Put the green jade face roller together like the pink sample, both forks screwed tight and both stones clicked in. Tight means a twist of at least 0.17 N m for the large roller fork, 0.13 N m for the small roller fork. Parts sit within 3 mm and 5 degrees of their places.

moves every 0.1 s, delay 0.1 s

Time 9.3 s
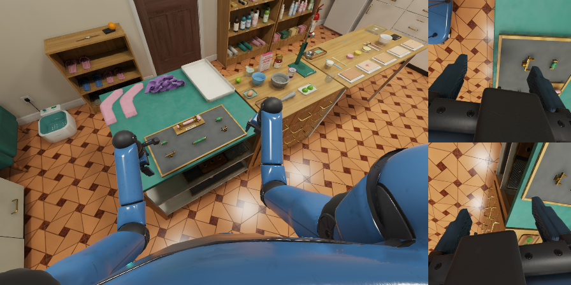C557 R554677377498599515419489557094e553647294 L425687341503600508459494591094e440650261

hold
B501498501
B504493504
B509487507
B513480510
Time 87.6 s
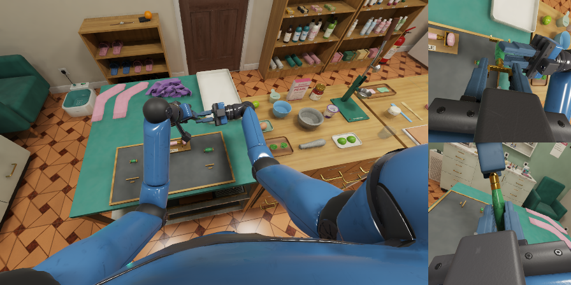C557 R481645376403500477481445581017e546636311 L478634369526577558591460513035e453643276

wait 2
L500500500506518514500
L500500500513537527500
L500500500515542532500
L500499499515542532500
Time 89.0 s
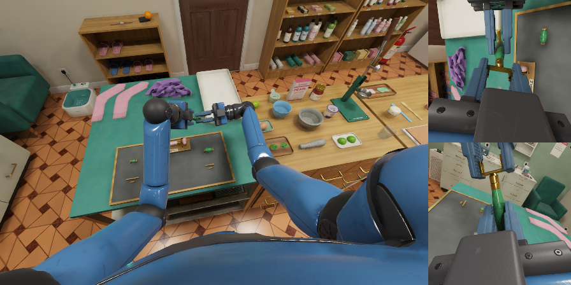C557 R481645376403501477480445581017e546636311 L478635369526577558498561421035e453643276

L501500500514543532500
L500500499514541530500
L500500499511532524500
L500500499507521516510
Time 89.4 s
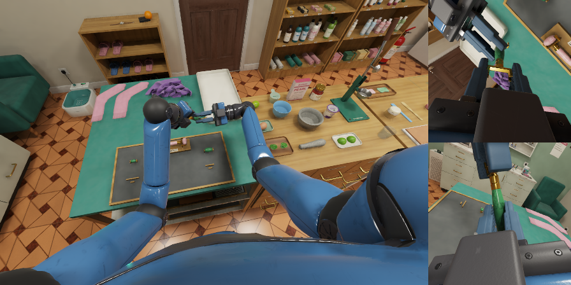C557 R481645376403500477480445581017e546636311 L478634369526577558426555461035e453643276

L500500499503511508500
hold
hold
hold
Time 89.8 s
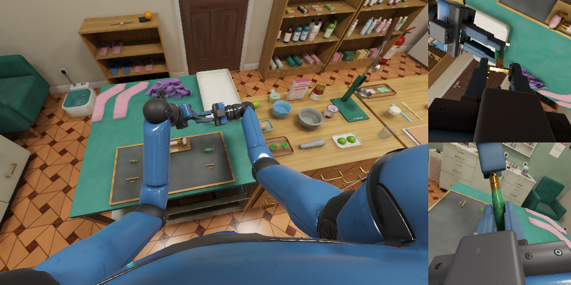C557 R481645376403500477481445581018e546636310 L478634369526577559409541487035e453643276

hold
L500499500499497498500
L500499500494482486500
L501499500488466474500
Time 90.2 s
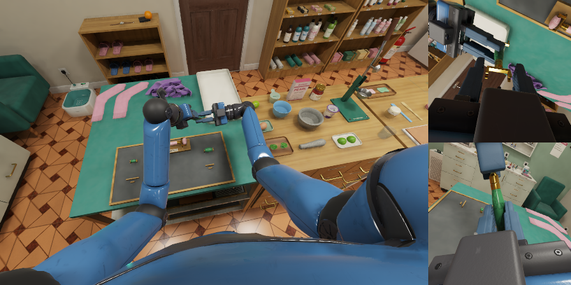C557 R481645376403500477481445581017e546636311 L478635369526577558410541486045e453643276

L500499499486459469500
L500500499486458468500
L500500500485457468500
L500499500485458468500
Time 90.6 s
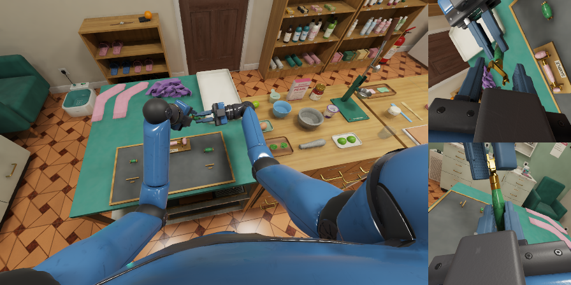C557 R481645376403500477481445581017e546636311 L478635368526577558450563440045e453644276

L500499499485458468500
L500500499485457468500
L500500500486457468500
L500499500486458468500
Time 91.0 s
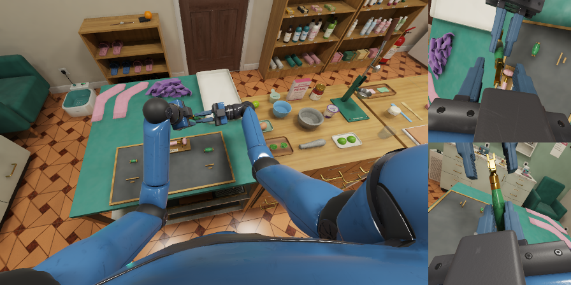C557 R481645376403500477481445581017e546636311 L478635368526577558538547420045e453643276

L500499499485458468500
L500500500485458468500
L500500500486458468500
L500499500486459469500
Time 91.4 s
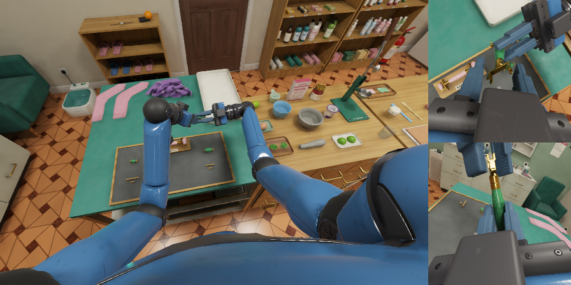C557 R481645376403500477481445581017e546636311 L478635368526577558588506453045e453643276

L500499499489468476500
L500500499493479484479
L500500499497490492500
hold
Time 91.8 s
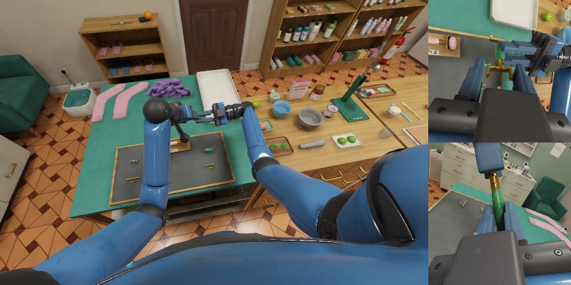C557 R481645376403500477481445581017e546636311 L478635368526577558593464507045e453643276

hold
L500500500500500500500
hold
hold
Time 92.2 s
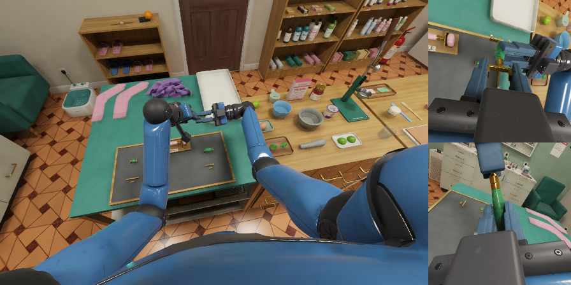C557 R481645376403500477480445581017e546636311 L478635368526577558591460512035e453644276

hold
L500500500505516513500
L500500500511533525500
L501500499513539529500
L500500499513539530500
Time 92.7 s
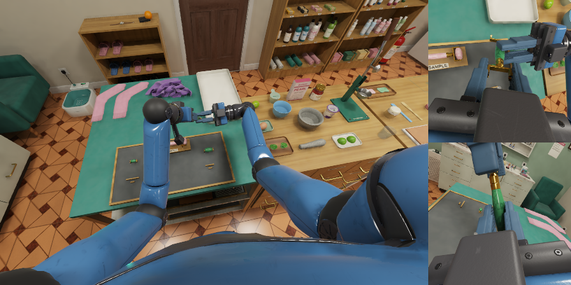C557 R481645376402499478482444581018e546636310 L478635369526577558596482480035e453643276

L500500499514539530500
L500500500513539530500
L500500500512535527500
L500500499510531524500
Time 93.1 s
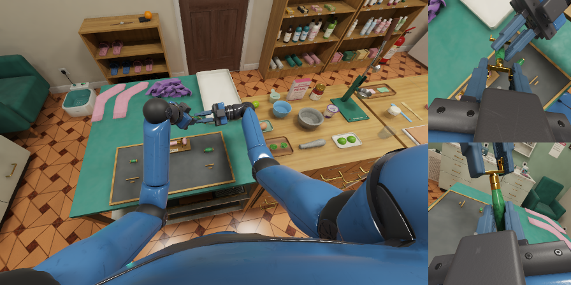C557 R481645376403500478481445581018e546637310 L478635369526577558566530431035e453644276

L500500499508525519500
L500500499507520515500
L500500499505515512500
L500500499503510509500
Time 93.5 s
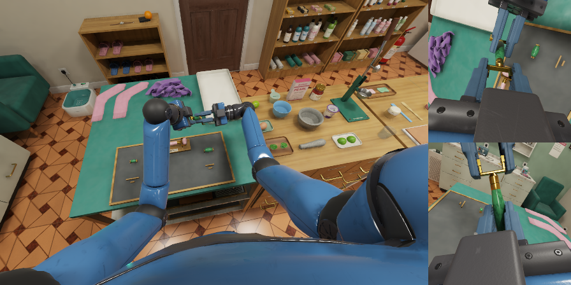C557 R481645376403500477481445581018e546636310 L478635369527576559529552420035e453644276

L500500500502507505500
L500500500501504503500
L500500499500502502500
hold
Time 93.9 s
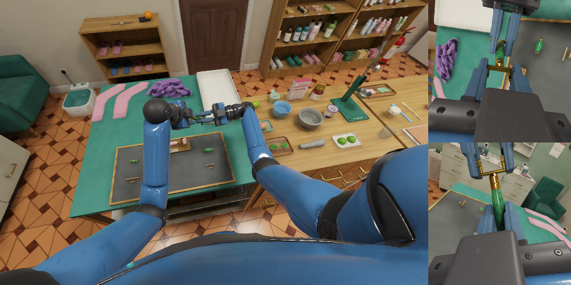C557 R481645376403500477481445581017e546636310 L478635369526577559519555419035e453644276

hold
L500500499500501501513
hold
hold
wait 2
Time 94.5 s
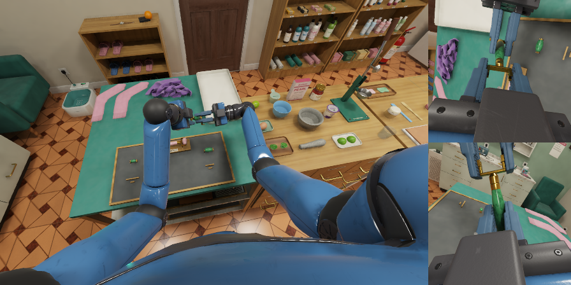C557 R481645376403500477481445581017e546636310 L478635369526577559518556419043e453644276

hold
L498495497500500500500
L496487492501500499500
L487483489502498500500
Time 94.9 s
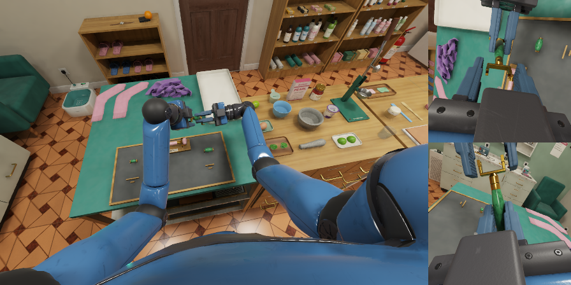C557 R481645376403500477481445581017e546636311 L477633367526577559518556419048e453644276

L472485488502496503500
R499500499 L459498494500493507500
R499502498501500499500 L451520505495491510500
R499504498502499498500 L448536511490491513480
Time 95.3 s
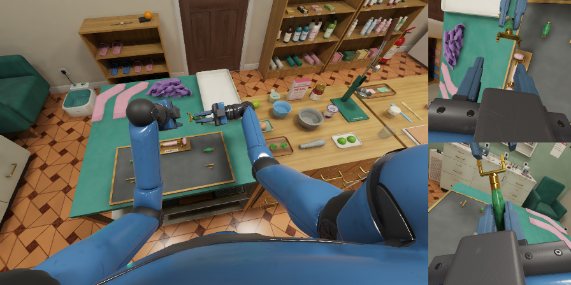C556 R481645376403501477480445581017e546636311 L463631365516578561520558421048e450644275

R498505498503498498500 L448542510488492514500
R498506497504498498500 L449543507487492513500
R499507496505498498500 L449544502486493513500
R499508495505497497500 L450544497485494513500
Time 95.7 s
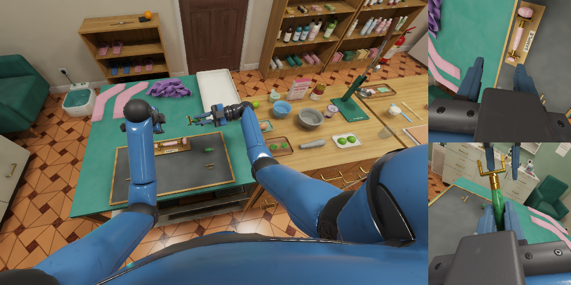C557 R480647375403505475477441577017e546636310 L440649368493589545520546413040e446644276

R498508495505497497500 L451544493485495513500
R498508495505497497500 L452543490484496512500
R499508496505497497500 L453544487484496511500
R499508496505497497500 L455545484485497510500
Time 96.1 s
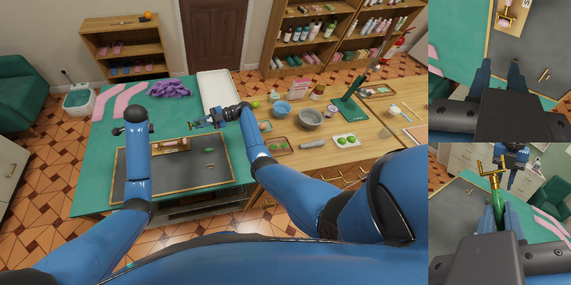C557 R479651373405511471470437571017e545636311 L419669365474594522520527406028e442643278

R499508495505497497500 L457546482485498509500
R500507495504497497500 L463543483487499507500
R500505497503498498500 L472536486491500505500
R500504498503499498500 L482528490495500503500
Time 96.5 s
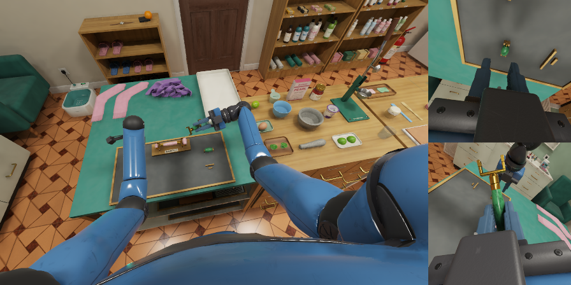C557 R479655371407517468465434566017e545636311 L403686358464593503521511403028e438642278

R500502498502499499500 L490519495
L495511498500500501500
R500500499
L500500499
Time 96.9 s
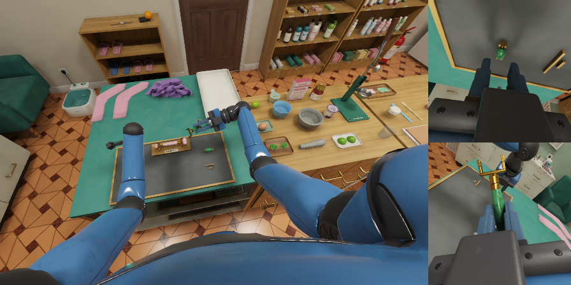C557 R479656371408520467463432564017e544635311 L397696355461592498520507402028e437642278

hold
hold
L499504500
L498509500
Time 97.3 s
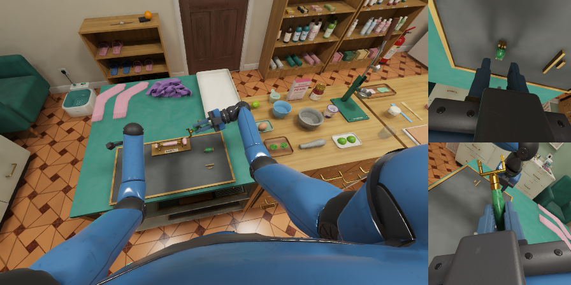C557 R479656371408520467463432564017e544636311 L397696355461592499520507402028e437642278

L497512500500500499500
L497513500
L497513500
L497511499
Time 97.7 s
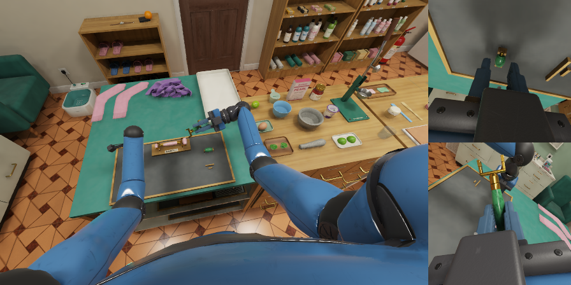C557 R479656371408520467463432564017e544636311 L396702355462593498520507402028e436642278

L497508499
L497506499
L498504500
hold
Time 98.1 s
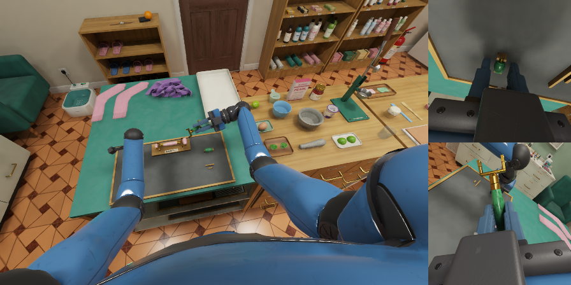C557 R479656371408520467463432564017e544636311 L394705355462593499520507402028e436641279

hold
L500499500500500500472
hold
hold
hold
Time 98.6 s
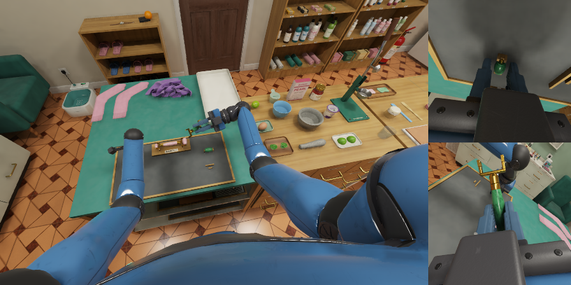C557 R479656371408520467463432564017e544636311 L394706355462593498520507402026e435641279

hold
hold
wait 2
L500490501501500500500
L500479504502500500500
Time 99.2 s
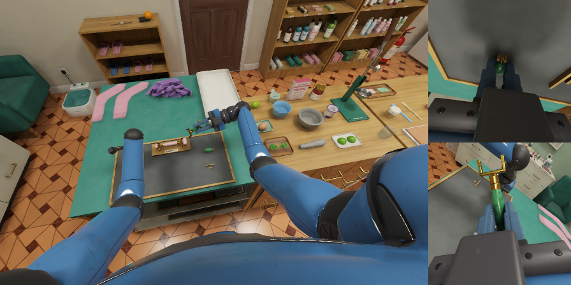C557 R479656371408520467463432564017e544636311 L394705355462593499520507402015e435641279

L502468506504498500500
L505459507507495499500
R501499500 L513453507511491496500
L521451507515487493500
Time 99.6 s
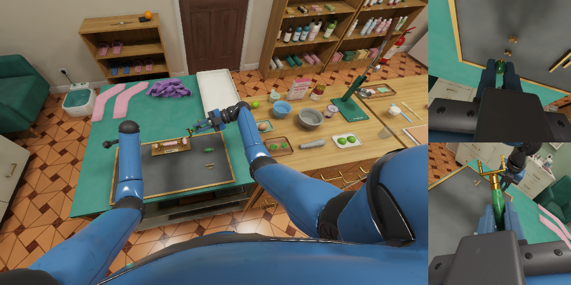C557 R479656371408520467463433564017e544636311 L395692358463593504524514404015e436642278

L530453505518483489500
L537456504520479485500
L542459502520477481500
R500500500501500500500 L545462499520477478500
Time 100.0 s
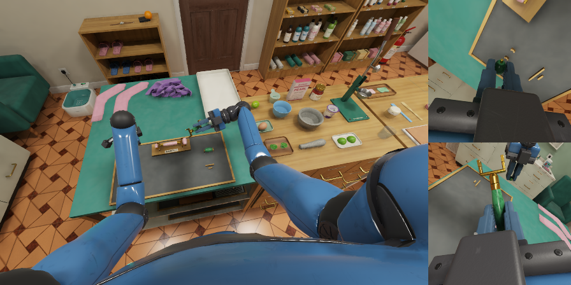C557 R479656371408520467463432564017e544635311 L408671361474594521550532420015e438644275

L549465496518477476500
R500499499 L551467494516477473500
L552469491513477470500
L553471488509478468500
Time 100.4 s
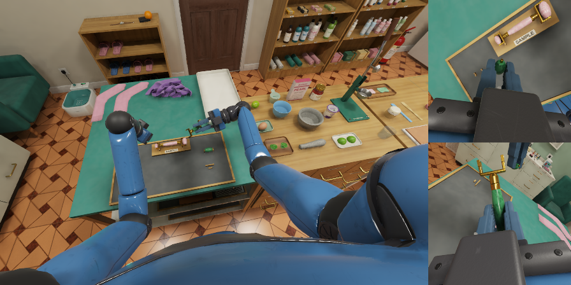C557 R479656371408520467463432563017e544636311 L431654359499589545588522457015e441647269

L554472485506480468500
L555474482502482468500
L557479481497484467500
L556486484493486469500
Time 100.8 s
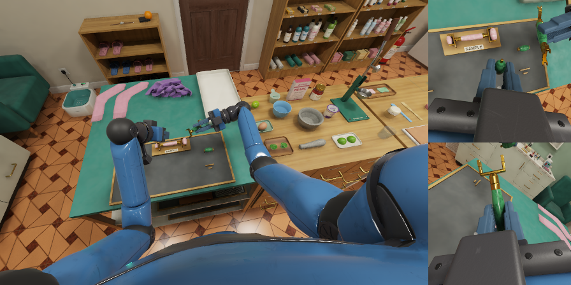C557 R479656371408520467463432563017e544636311 L455642352525580554597479487015e444650263

L545500496492491480500
L532512508492496490500
L519513512494499496500
R500500501 L508509510
